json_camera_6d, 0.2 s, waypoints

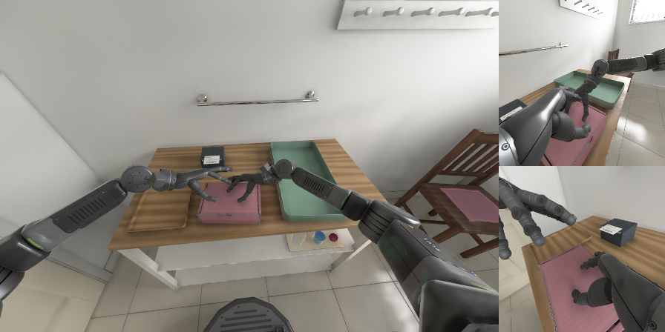R -45 124 664, -51 85 14, -66 -49 57, 77, tips 18 32 124, 24 98 126, 4 150 106, -18 138 104, -38 123 85. L -107 94 540, 59 71 39, -55 71 -45, 80, tips 15 -33 124, 21 -106 124, 4 -150 105, -17 -142 101, -38 -123 85. Base. Head -5 42. Camera 633, 0 -73 -69
{"right": {"position": [-0.045, 0.124, 0.664], "rotation": [-0.557, -0.197, -0.807, -0.658, -0.489, 0.573], "gripper": 0.077, "thumb": [0.018, 0.032, 0.124], "index": [0.024, 0.098, 0.126], "middle": [0.004, 0.150, 0.106], "ring": [-0.018, 0.138, 0.104], "little": [-0.038, 0.123, 0.085]}, "left": {"position": [-0.107, 0.094, 0.540], "rotation": [0.591, -0.050, -0.805, -0.550, 0.705, -0.447], "gripper": 0.080, "thumb": [0.015, -0.033, 0.124], "index": [0.021, -0.106, 0.124], "middle": [0.004, -0.150, 0.105], "ring": [-0.017, -0.142, 0.101], "little": [-0.038, -0.123, 0.085]}, "base": [0.000, 0.000, 0.000], "head": [-0.087, 0.732]}

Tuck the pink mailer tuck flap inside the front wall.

{"right": {"position": [-0.044, 0.130, 0.667], "rotation": [-0.559, -0.161, -0.813, -0.658, -0.510, 0.554], "gripper": 0.076, "thumb": [0.015, 0.033, 0.124], "index": [0.024, 0.099, 0.127], "middle": [0.004, 0.150, 0.106], "ring": [-0.018, 0.135, 0.107], "little": [-0.038, 0.123, 0.085]}, "left": {"position": [-0.122, 0.037, 0.572], "rotation": [0.588, 0.142, -0.797, -0.529, 0.813, -0.245], "gripper": 0.080, "thumb": [0.015, -0.033, 0.124], "index": [0.021, -0.107, 0.124], "middle": [0.004, -0.150, 0.106], "ring": [-0.017, -0.142, 0.101], "little": [-0.038, -0.123, 0.085]}, "base": [0.000, 0.000, 0.000], "head": [-0.089, 0.730]}
